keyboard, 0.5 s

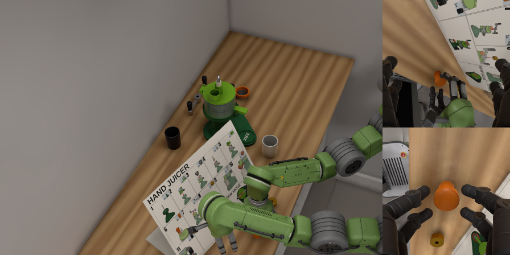R 99 1509 933, 0 100 0, -96 0 27, 41, tips 18 -29 147, 18 28 147, -18 28 147, -18 -28 147. L -22 1385 854, 1 93 36, -32 -34 88, 126, tips 18 74 147, 18 -74 147, -18 -74 147, -18 74 147. Base. Camera 1572, -6 74 67, 100 8 0

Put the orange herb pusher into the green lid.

R> d1 f10 w1 x18 thumb 0 8 0 index 0 -8 0 middle 0 -7 0 ring 0 8 0
